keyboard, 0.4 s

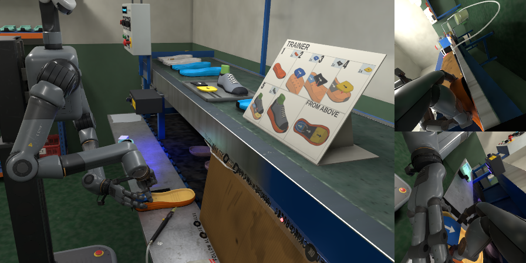R -174 696 1236, 32 94 11, -13 -7 99, 33, tips 17 11 124, 26 75 125, 6 45 64, -14 43 56. L -206 719 1239, 95 17 25, -27 11 96, 93, tips 21 -16 123, 29 -104 124, 6 -147 107, -21 -140 102. Base. Camera 751, 1 33 94, 100 -2 0

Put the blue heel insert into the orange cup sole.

R> r1 z4 thumb -3 -17 2 index 2 18 4 L> x15
